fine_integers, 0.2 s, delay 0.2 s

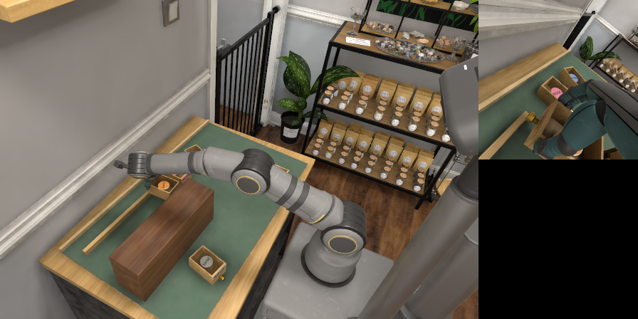R 646 -9 109, 21 1 -98, 3 -100 0, 52, tips 13 6 105, 18 71 105, 3 71 105. Base. Camera 99 594 939, 29 -68 -68, -89 -45 7
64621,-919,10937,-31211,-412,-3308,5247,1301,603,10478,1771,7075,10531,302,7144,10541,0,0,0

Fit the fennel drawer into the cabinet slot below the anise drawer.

63144,-852,8520,-31197,-388,-3353,3798,1405,2944,10169,1733,5526,10343,315,6299,10418,1,6,0
